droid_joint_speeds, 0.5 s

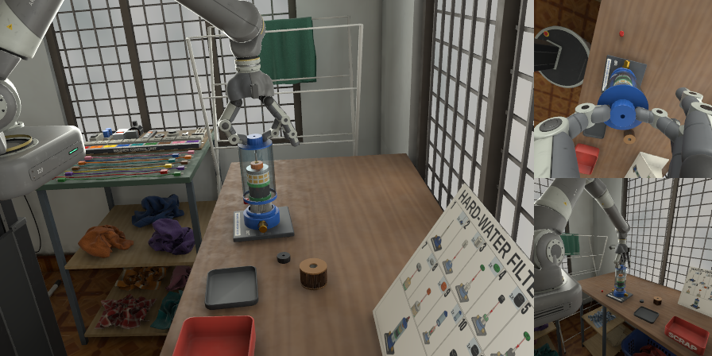R joints -41 32 -21 97 -3 62 -27, 573 239 1081, 0 0 -100, 91 42 0, 33, tips 0 -30 158, 30 95 176, 0 27 160, -30 95 176. Torso joints 871. Base. Camera 844 -839 1437, -21 90 -38, 98 19 -8

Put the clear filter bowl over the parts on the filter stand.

[-0.02, 0.06, -0.03, 0.03, 0.09, -0.09, -0.01, 0.88, 0.000, 0.000, 0.000, 0.000, 0.000, 0.000, 0.000, 0.000, 0.000, 0.000, 0.000, 0.000, 0.000, 0.000, 0.000, 0.000]
